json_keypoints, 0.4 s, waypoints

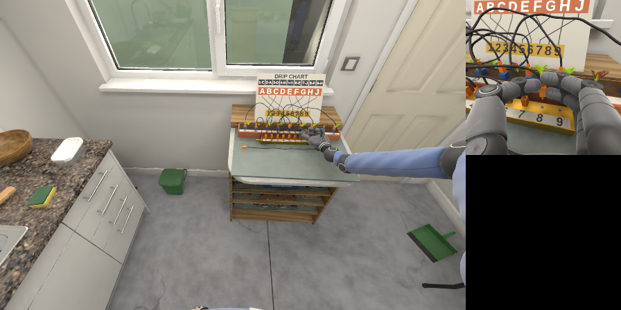R 1080 -439 930, 96 16 -22, 15 -99 -6, 1, tips 0 -15 159, 15 4 159, -15 13 160. Base. Camera 138 -7 1711, 68 2 -73, 2 -100 -1
{"arm": {"points": [964.8, -458.3, 956.1, 1078.7, -428.5, 930.8, 1081.9, -449.5, 929.6], "thumb": [0.0, -15.1, 158.8], "index": [15.2, 3.7, 159.2], "middle": [-15.2, 13.5, 160.4]}, "base": [0.0, 0.0, 0.000]}

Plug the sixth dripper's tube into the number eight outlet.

{"arm": {"points": [964.6, -456.9, 955.0, 1078.7, -427.9, 929.3, 1081.7, -447.7, 928.2], "thumb": [0.0, -5.3, 152.8], "index": [15.2, -3.0, 155.3], "middle": [-15.2, 4.1, 156.0]}}
